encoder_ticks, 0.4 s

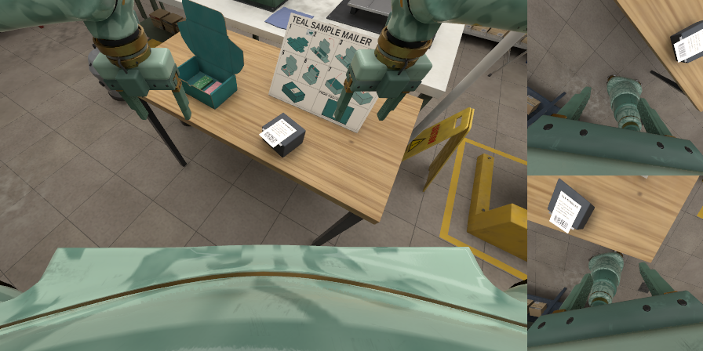R joints 103 49 -96 114 131 -107 99, 409 -207 1169, 0 1 -100, 1 -100 -1, 82. L joints 103 49 -96 114 132 -108 99, 410 208 1171, 0 0 -100, 0 -100 0, 83. Torso joints 460. Base. Head 0 62. Camera 95 0 1478, 47 0 -88, 0 -100 0
3225,2602,951,3348,3543,828,3173,82,3222,2601,958,3341,3550,815,3178,83,460,0,0,2048,2047,2753

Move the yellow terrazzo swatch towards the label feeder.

3225,2601,951,3348,3543,828,3174,82,3222,2602,958,3341,3550,815,3176,83,460,-30,-88,2100,2045,2752
